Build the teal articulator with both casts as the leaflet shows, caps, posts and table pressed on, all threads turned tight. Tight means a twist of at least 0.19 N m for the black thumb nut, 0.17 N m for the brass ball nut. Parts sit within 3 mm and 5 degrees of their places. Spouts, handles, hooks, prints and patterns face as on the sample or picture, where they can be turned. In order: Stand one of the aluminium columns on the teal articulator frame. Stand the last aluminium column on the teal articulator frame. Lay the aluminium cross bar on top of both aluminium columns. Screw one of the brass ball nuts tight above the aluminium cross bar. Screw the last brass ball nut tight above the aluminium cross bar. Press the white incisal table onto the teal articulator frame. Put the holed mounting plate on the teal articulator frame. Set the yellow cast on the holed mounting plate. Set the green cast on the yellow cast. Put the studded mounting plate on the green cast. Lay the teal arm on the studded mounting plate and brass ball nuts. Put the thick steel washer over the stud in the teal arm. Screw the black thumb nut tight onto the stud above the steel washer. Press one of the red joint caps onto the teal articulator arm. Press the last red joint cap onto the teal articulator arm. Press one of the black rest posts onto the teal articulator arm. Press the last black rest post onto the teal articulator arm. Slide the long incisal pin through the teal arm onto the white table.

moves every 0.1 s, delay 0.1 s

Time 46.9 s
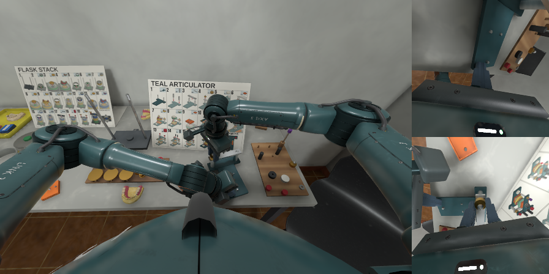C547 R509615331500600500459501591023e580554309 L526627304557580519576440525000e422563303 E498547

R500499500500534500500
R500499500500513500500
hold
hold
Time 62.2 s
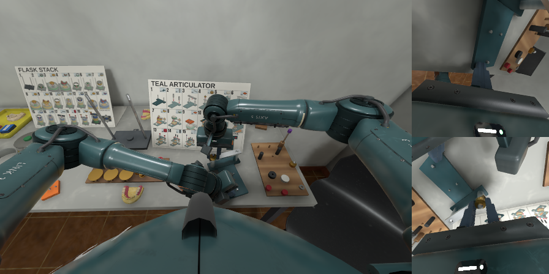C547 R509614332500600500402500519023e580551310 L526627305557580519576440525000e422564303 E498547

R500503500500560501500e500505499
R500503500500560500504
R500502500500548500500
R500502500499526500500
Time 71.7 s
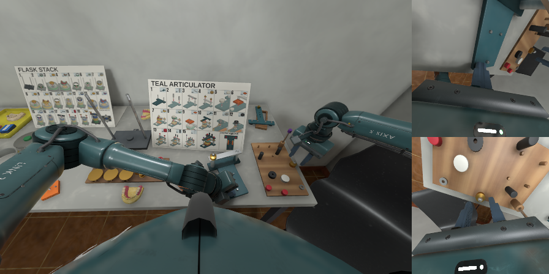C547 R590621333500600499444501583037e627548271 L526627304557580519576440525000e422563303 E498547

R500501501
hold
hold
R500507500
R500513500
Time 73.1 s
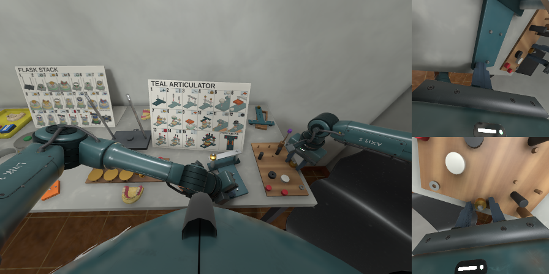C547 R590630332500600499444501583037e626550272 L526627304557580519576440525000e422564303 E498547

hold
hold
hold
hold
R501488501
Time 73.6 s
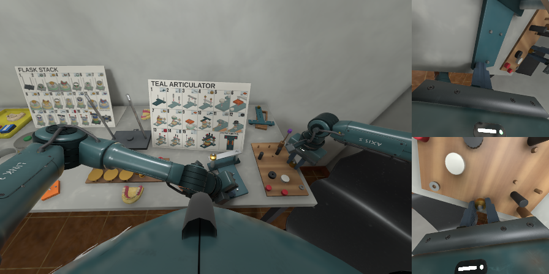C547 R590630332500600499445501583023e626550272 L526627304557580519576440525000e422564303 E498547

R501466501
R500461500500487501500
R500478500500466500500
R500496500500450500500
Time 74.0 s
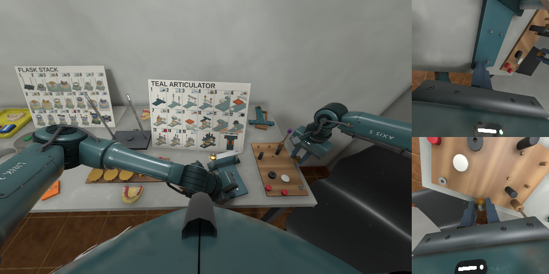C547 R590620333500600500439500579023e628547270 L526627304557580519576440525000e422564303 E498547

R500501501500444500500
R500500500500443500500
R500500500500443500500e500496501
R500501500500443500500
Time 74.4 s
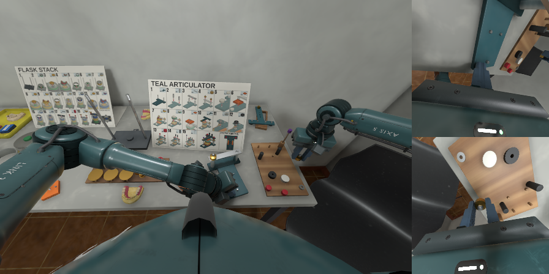C547 R590618333500600499401500516023e628547270 L526627304557580519576440525000e422564303 E498547

R500501501500443500500
R500501500500443500500
R500500500501443500500
R501500500501443500500
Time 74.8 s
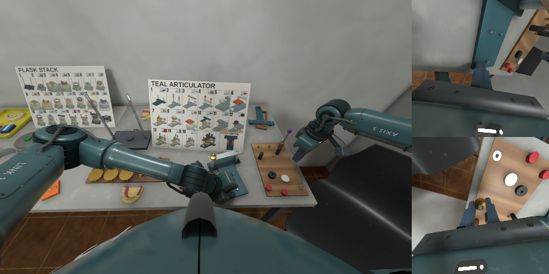C547 R590619333500600499421499439023e627546271 L526627304557580519576440525000e422564303 E498547

R501500501500443500500
R500500501500443500500e500497501
R499500500500443500500
R500500500500443500500
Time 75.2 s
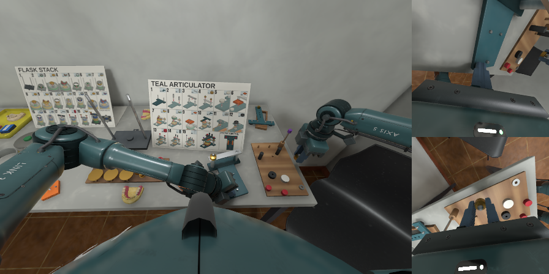C547 R590618333500600499491499400023e628546271 L526627304557580519576440525000e422564303 E498547

R500500500500443500500
R500500500500443500500
R500500500500443500500
R501501500500443500500e500496501
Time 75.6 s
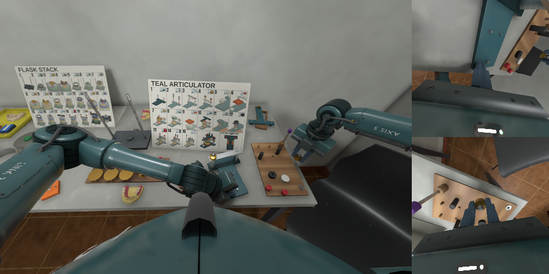C547 R590618332500600499567500425023e628545271 L526627304557580519576440525000e422563303 E498547

R501501501500444500500
R491498502500451500500
R474496503500466500500
R461494504501478500500
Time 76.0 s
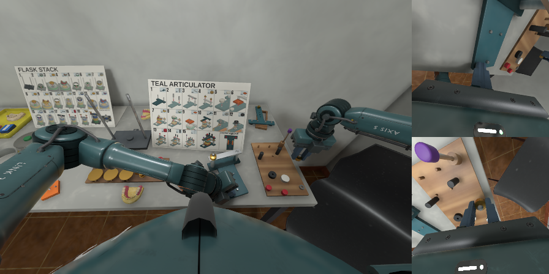C547 R589618333499600499600500494023e627544272 L526627304557580519577440525000e422563303 E498547

R457494505500482500500
R458494505500482500500
R458494505500482500500
R458494504500483500500
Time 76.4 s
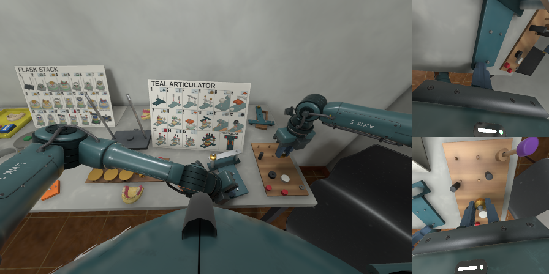C547 R572616335500600499597500524023e622546281 L526627304557580519576440525000e422563303 E498547

R458494504500483500500
R459494505500483500500e478497524
R459493505500483501500
R457493505500483501500
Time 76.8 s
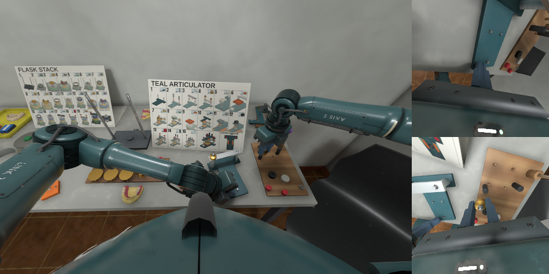C547 R555613336500600499588500547023e613546291 L526627304557580519576440525000e422563303 E498547

R458494504500483500500
R463497504500484500500
R470502503500487500500
R480504502500492500500
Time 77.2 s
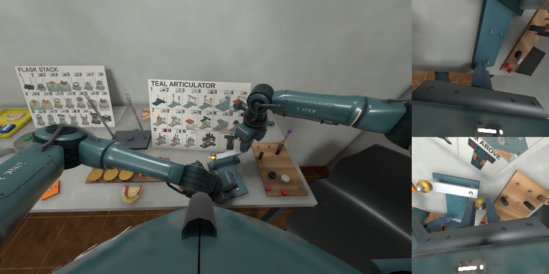C547 R537611338500600499574500567023e601546301 L526627304557580519576440525000e422563303 E498547

hold
R499501501
R501500501500500501500
hold
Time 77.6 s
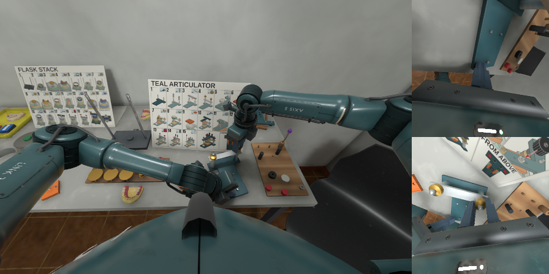C547 R532612339500600499569500572023e597546303 L526627304557580519576440525000e422563303 E498547

R500500500500500500500
R500502500
R501504500
R501505500
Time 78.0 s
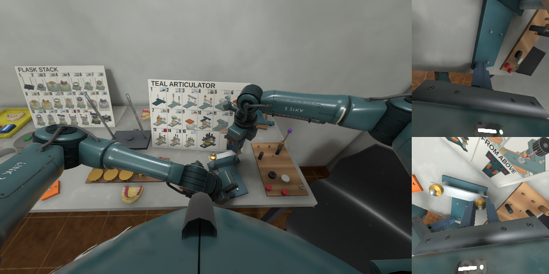C547 R532612339500600499569501573023e597546303 L526627304557580519576440525000e422563303 E498547

R501504500
R500504501
R500504501
R500503500
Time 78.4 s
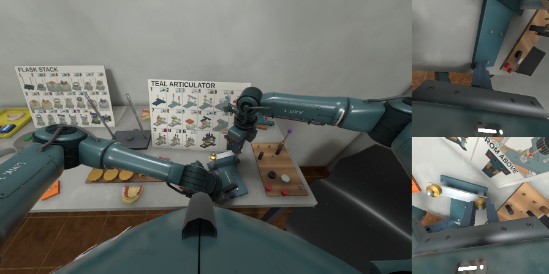C547 R532613339500600499569501573023e597547303 L526627304557580519576440525000e422563303 E498547

hold
R500501500
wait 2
R500501500500523500500
R500501500500546500500
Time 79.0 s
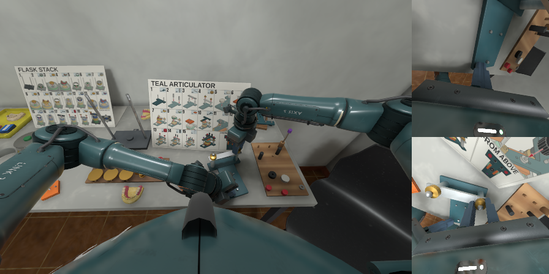C547 R532614339500600499571500571023e597548303 L526627304557580519576440525000e422563303 E498547

R500501500500557500500
R500501500500559500500
R500501500500559500500
R500501499500558500500
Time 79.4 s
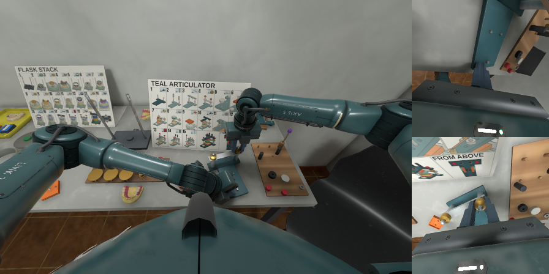C547 R532614339500600500600500497023e597549303 L526627304557580519576440525000e422563303 E498547

R499501499500558501500e501502499
R499501500499559501500
R499501500499558500500
R499501500500557500500
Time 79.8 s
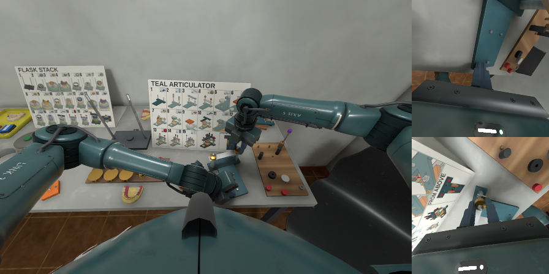C547 R532614339500600499565499424023e597550302 L526627304557580519577440525000e422564303 E498547

R499501500500558500500
R499501500500558501500
R499501500500559501500
R499501500500559500500
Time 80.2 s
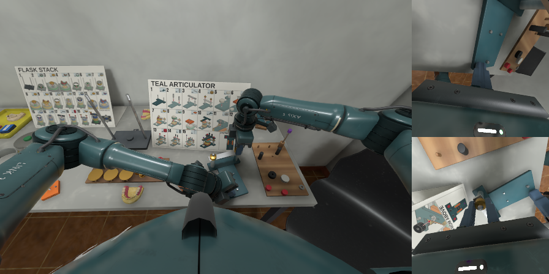C547 R533614339500600500487500401023e597553302 L526627304557580519576440525000e422564303 E498547

R499501500500558500500
R499501501500558501500e499503500
R499501501500558501500
R499501501500558501500
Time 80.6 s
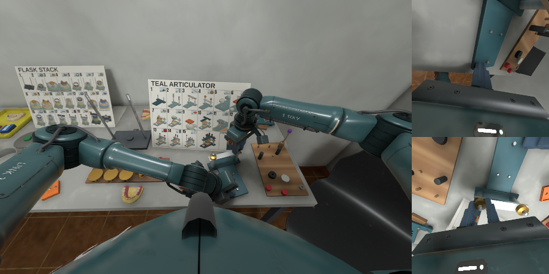C547 R532614339500600499418500443023e597555302 L526627305557580519576440525000e422563303 E498547

R499501501500558501500
R499501501500558501500
R499501501500558501500
R499501501500558501500
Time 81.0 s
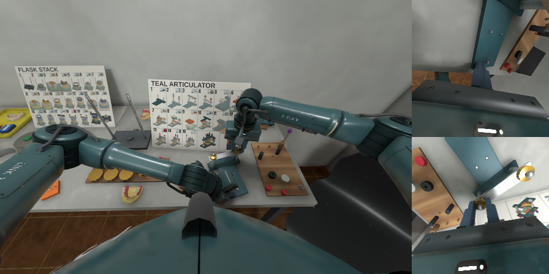C547 R532614339500600499403501523023e597557301 L526627304557580519576440525000e422563303 E498547

R500500501500559501500
R500500501500559501500
R500500501500558501500
R500500501500558500500
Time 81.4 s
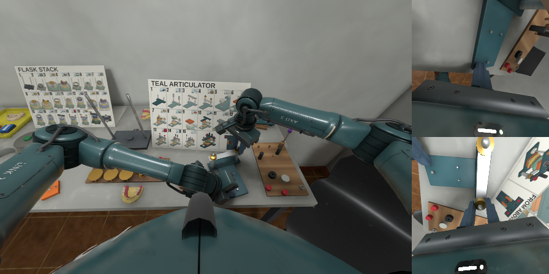C547 R532614339500600499452501588023e596560300 L526627304557580519576440525000e422563303 E498547

R500500500500558500500e499504499
R500500500500554501500
R500500500500534500500
R500500500500514500500
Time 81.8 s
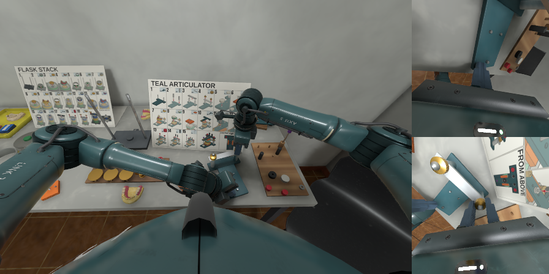C547 R532614339500600499528501596023e596562300 L526627304557580518576440525000e422563303 E498547

hold
hold
R500500500500499500510
hold
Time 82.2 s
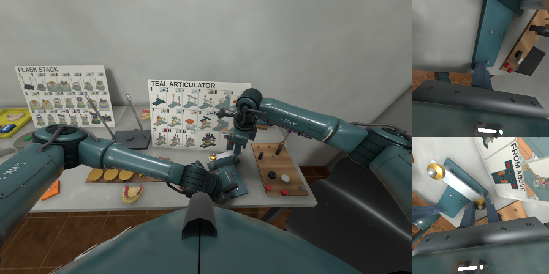C547 R532614339500600499533501594023e596563299 L526627304557580519576440525000e422563303 E498547

R500500500500500500500
hold
R501501500500496500500
R501501500500477500500
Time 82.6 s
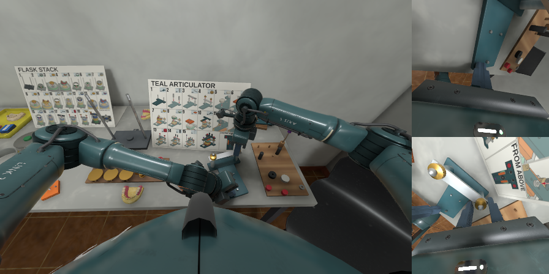C547 R532614339500600499533501595033e596563300 L526627304557580519576440525000e422563303 E498547

R500500501500456500500
R500500501500444500500
R500500500500442500500
R500500500500442500500
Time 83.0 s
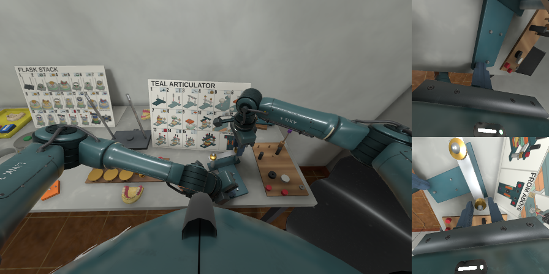C547 R532614339500600499471501596033e596561300 L526627304557580519576440525000e422563303 E498547

R500500500500442500500
R501500501500442500500
R501501500500442500500
R500501500500443501500
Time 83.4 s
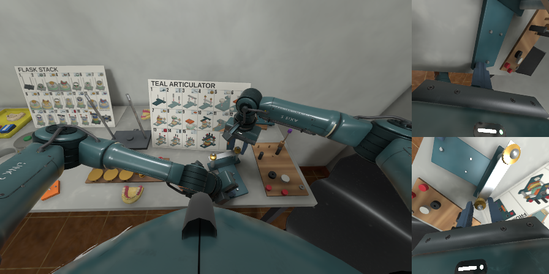C547 R532614339500600499409501542033e596558301 L526627304557580519576440525000e422563303 E498547

R500500500500443501500
R500500501500442500500
R500500501501441500500
R500500501501442500500
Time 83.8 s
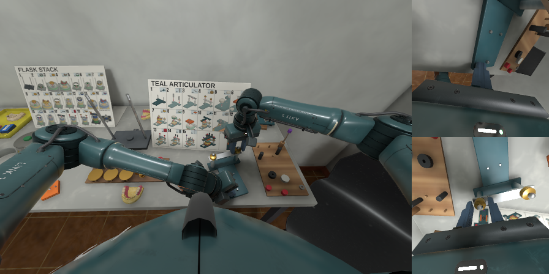C547 R532614339500600499408500461033e597556301 L526627304557580519576440525000e422563303 E498547

R501500500500442500500
R501500500500442500500e502491501
R500500500500442500500
R500500500500442500500
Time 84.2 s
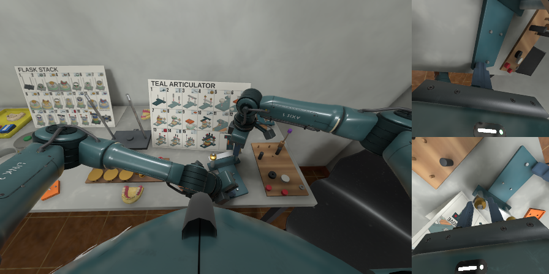C547 R532614339500600500467500406033e597554302 L526627304557580519576440525000e422564303 E498547

R500501500500442500500
R500501501500442500500
R500500501500441500500
R500500500500441500500
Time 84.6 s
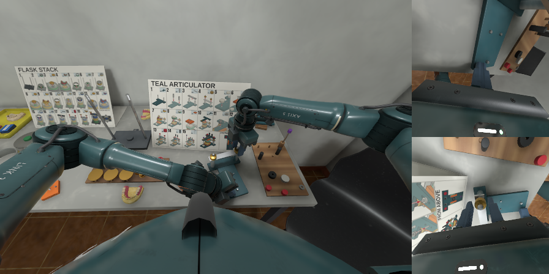C547 R532614339500600500548500412033e597551302 L526627304557580519576440525000e422564303 E498547

R501500500500442500500
R501500500500442500500
R500500501500442500500
R500501501500442500500
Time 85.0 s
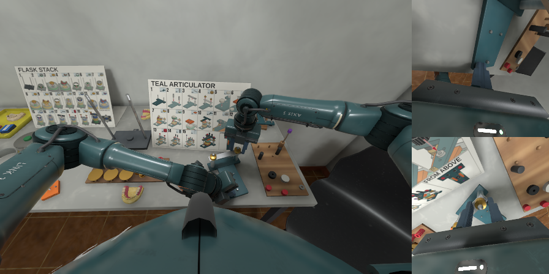C547 R532614339500600500597500477033e597550303 L526627304557580519576440525000e422564303 E498547

R500501500500442500500
R500500500500442500500
R500500500500445500500
R500500501500465500500
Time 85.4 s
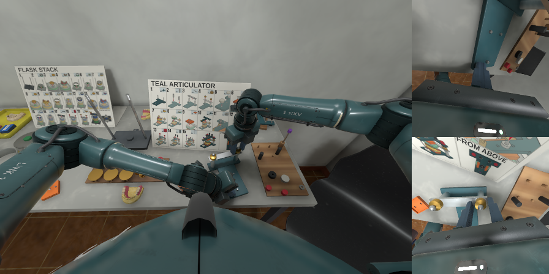C547 R532614339500600499583500556033e597549303 L526627304557580519576440525000e422564303 E498547

R500500500500486500500
hold
R501501500500500500467
hold
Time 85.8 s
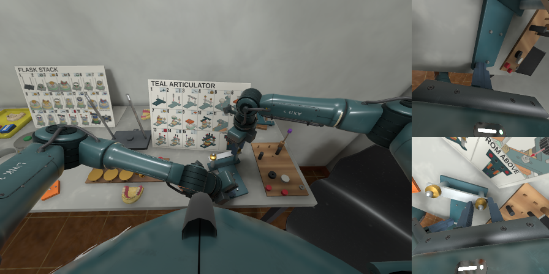C547 R532614339500600499569501573032e597548303 L526627304557580519576440525000e422564303 E498547

hold
hold
R500500500500504500500
R500500500500523500500
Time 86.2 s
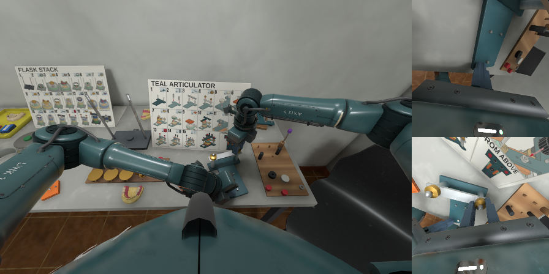C547 R532614339500600499569500572023e597548303 L526627304557580519576440525000e422564303 E498547

R500500500500544500500e500500500
R500500500500556500500
R500500500499558500500
R500500500499558500500
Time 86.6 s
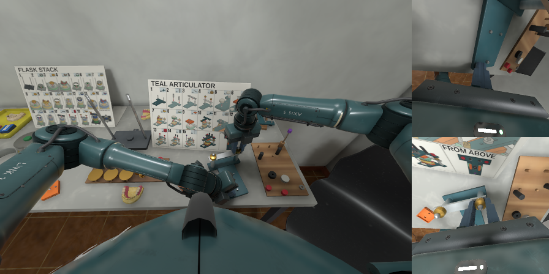C547 R532614339500600500598500518023e597548303 L526627304557580519576440525000e422564303 E498547

R500500500500558500500
R499500500500558500500
R499500500500558500500
R499500500500558501500
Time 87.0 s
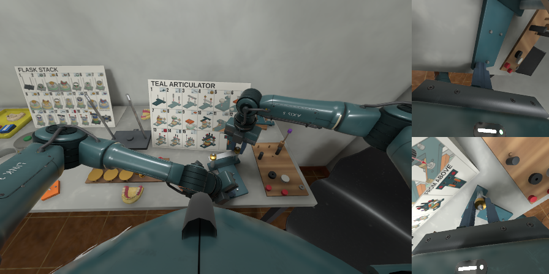C547 R532614339500600499579499439023e597550302 L526627304557580519577440525000e422564303 E498547

R499500500500558501500e499503500
R499500500500559500500
R499500500500559501500
R499500500500558501500
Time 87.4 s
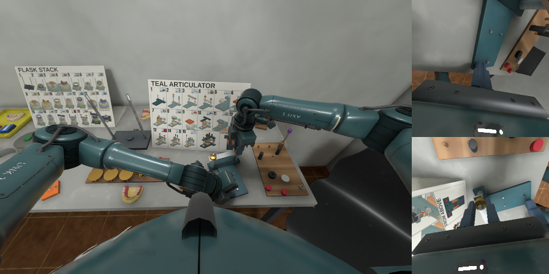C547 R532614339500600500507499400023e597552302 L526627304557580519576440525000e422563303 E498547

R499500500500558500500
R499500500500558500500
R499500500500558501500
R499500500500558501500e499502500
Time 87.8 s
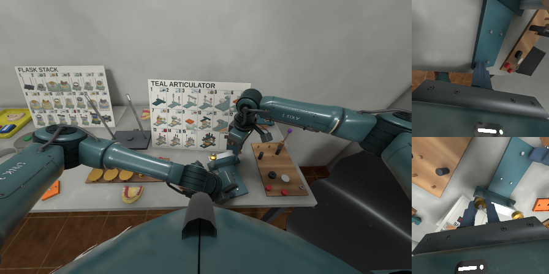C547 R532614339501600500431500428023e597554302 L526627304557580519576440525000e422563303 E498547

R499500501500558501500
R499500501500558501500
R499500501500558500500
R499500501500558501500
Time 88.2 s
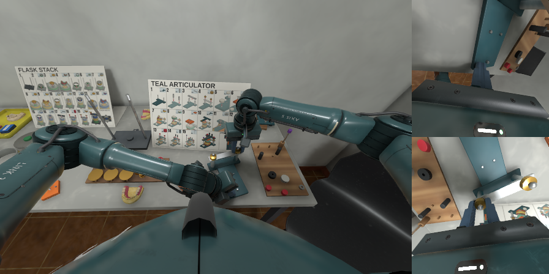C547 R532615339501600500400501503023e597556301 L526627304557580519576440525000e422564303 E498547

R499500501500558501500
R500500500500559500500
R500500500500558501500
R500500500500558501500
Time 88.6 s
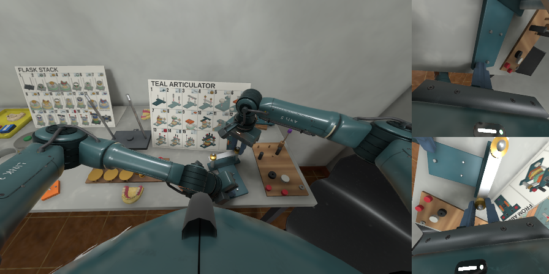C547 R532615339500600499435501576023e596559300 L526627304557580518576440525000e422564303 E498547

R500500500500558500500
R500500500500558500500
R500500500500555500500e499504499
R500500500500536500500
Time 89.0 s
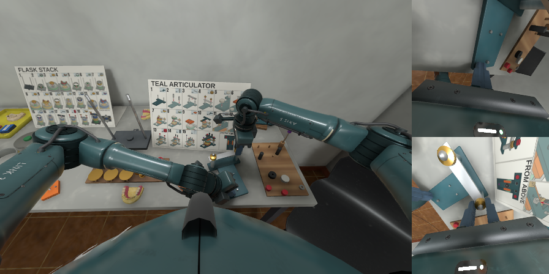C547 R532615339500600499512501599023e596563300 L526627304557580519576440525000e422564303 E498547

hold
hold
R500500500500500500500
R500500500500500500510
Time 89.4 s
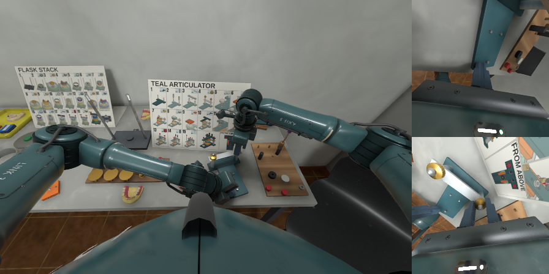C547 R532615339500600499533500594023e596563299 L526627304557580519576440525000e422564303 E498547

hold
hold
hold
R500500501500496500500
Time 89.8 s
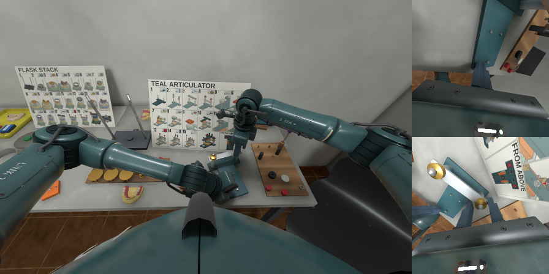C547 R532615339500600499533500594033e596563300 L526627304557580519576440525000e422564303 E498547

R500500500500477500500
R500500500500456500500
R501500500500445500500
R501500501500442500500
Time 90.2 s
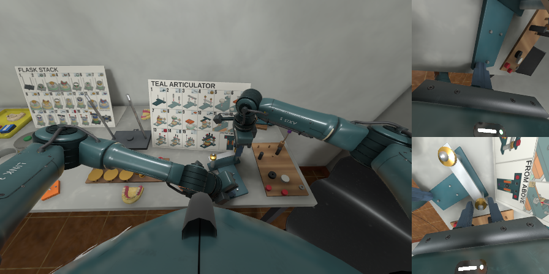C547 R532615339500600499492501600033e596562300 L526627304557580519576440525000e422564303 E498547

R500500501500441500500
R500501500500442500500
R500500500500443500500
R500500500500442500500
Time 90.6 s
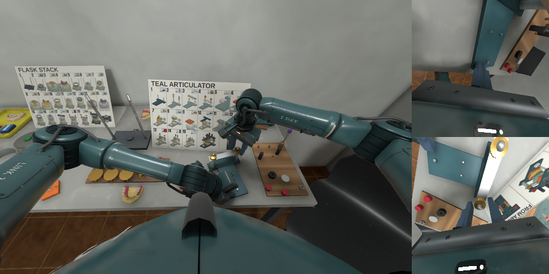C547 R532615339500600499420501560033e596559301 L526627304557580519576440525000e422564303 E498547

R500500501500442501500
R501500501500441500500
R501500500500442500500
R500500500500442500500
